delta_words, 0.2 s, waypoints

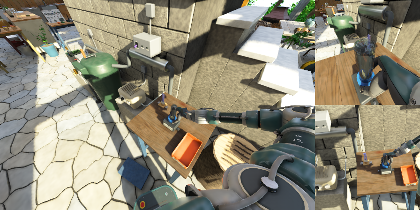R 102 607 414, -57 82 -5, -6 2 100, 50, tips 15 13 124, 24 77 125, 6 78 125, -10 42 57, -22 42 51. Base. Camera 689, 0 75 66, 100 0 0

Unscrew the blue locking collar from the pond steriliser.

R left 1 up 2 ccw 7 tipleft 1 close 15t504537491i498481496m499481495r499501499l500500500 B500500500
